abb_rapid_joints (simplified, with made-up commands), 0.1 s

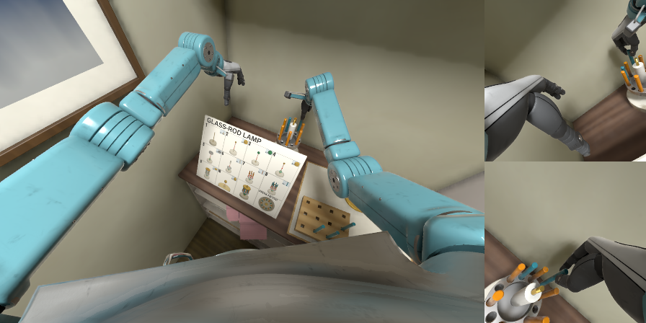R joints 45 13 -7 69 -7 -80 35, 623 -350 238, 2 -1 -100, 82 -57 2, 0, tips 15 37 124, 16 59 124, 6 45 63. L joints 76 -7 -48 40 47 -57 0, 656 -57 355, 10 -11 -99, -80 58 -15, 96, tips 15 12 123, 21 -106 124, 4 -106 125. Torso joints 455. Base. Camera 100 -9 700, 57 -8 -82, -14 -99 0
T_ROB_R: MoveAbsJ [44.9,12.6,-7.1,69.3,-7.2,-79.6,34.9], v10, fine, tool0;
T_ROB_R: g_MoveTo 0.0;
T_ROB_R: Set_thumb [14.8,37.1,123.8];
T_ROB_R: Set_index [15.8,58.6,124.5];
T_ROB_R: Set_middle [6.4,45.1,62.9];
T_ROB_L: MoveAbsJ [76.1,-7.3,-47.6,39.7,46.6,-57.1,-0.4], v10, fine, tool0;
T_ROB_L: g_MoveTo 96.0;
T_ROB_L: Set_thumb [15.2,12.0,123.1];
T_ROB_L: Set_index [21.2,-105.7,124.2];
T_ROB_L: Set_middle [4.1,-106.2,125.3];
Set_torso [454.5];
Set_base [0.0,0.0,0.0];

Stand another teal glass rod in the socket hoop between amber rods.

T_ROB_R: MoveAbsJ [44.3,12.2,-7.3,69.6,-7.5,-79.2,35.4], v80, fine, tool0;
T_ROB_R: Set_thumb [17.8,50.1,118.8];
T_ROB_R: Set_index [17.8,46.1,119.9];
T_ROB_R: Set_middle [6.4,45.1,62.8];
